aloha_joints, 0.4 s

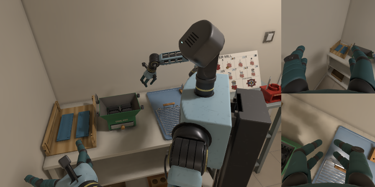R joints 68 98 -76 110 -111 66 -38, 436 -533 200, 33 -27 -90, -56 -83 4, 28, tips 19 -22 131, 19 22 131, -19 22 131, -19 -21 131. L joints -1 42 68 132 -80 89 -97, 368 393 490, 88 -43 -21, -43 -90 6, 112, tips 19 66 131, 19 -66 131, -19 -66 131, -19 66 131. Torso joints 798. Base. Camera 52 622 897, 30 -79 -54, -95 -32 -6
[-0.011, 0.733, 1.192, 2.296, -1.399, 1.550, -1.699, 1.00, 0.019, 0.066, 0.131, 0.019, -0.066, 0.131, -0.019, -0.066, 0.131, -0.019, 0.066, 0.131, 1.180, 1.713, -1.331, 1.926, -1.945, 1.152, -0.662, 0.25, 0.019, -0.022, 0.131, 0.019, 0.022, 0.131, -0.019, 0.022, 0.131, -0.019, -0.021, 0.131, 0.798, 0.000, 0.000, 0.000]

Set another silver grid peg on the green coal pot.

[-0.013, 0.729, 1.190, 2.298, -1.402, 1.549, -1.702, 1.00, 0.019, 0.066, 0.131, 0.019, -0.066, 0.131, -0.019, -0.066, 0.131, -0.019, 0.066, 0.131, 1.184, 1.982, -1.502, 1.942, -1.915, 0.971, -0.676, 0.25, 0.019, -0.022, 0.131, 0.019, 0.022, 0.131, -0.019, 0.022, 0.131, -0.019, -0.022, 0.131, 0.799, 0.000, 0.000, 0.000]
